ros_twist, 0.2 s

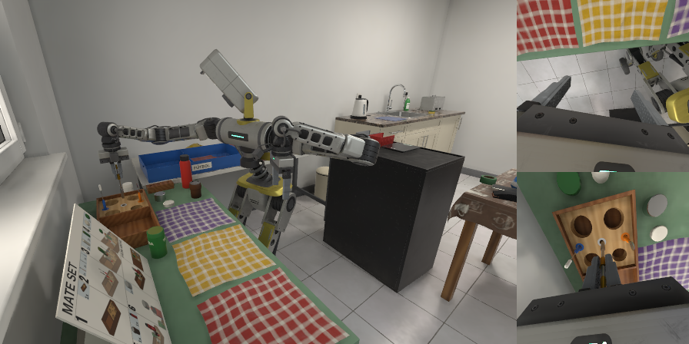R 476 -396 186, -1 0 -100, -94 34 0, 11. L 250 320 242, 0 0 -100, -64 -77 -1, 110. Base. Camera 902 746 592, -73 -58 -35, -62 78 -1

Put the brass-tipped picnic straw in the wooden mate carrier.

right_twist: {linear: {x: 0.020, y: 0.016, z: -0.059}, angular: {x: 0.00, y: 0.00, z: 0.00}}
right_gripper: {position: 0.008}
left_twist: {linear: {x: 0.000, y: 0.000, z: 0.000}, angular: {x: 0.00, y: 0.00, z: 0.00}}
left_gripper: {position: 0.110}
cmd_vel: {linear: {x: 0.000, y: 0.000}, angular: {z: 0.00}}
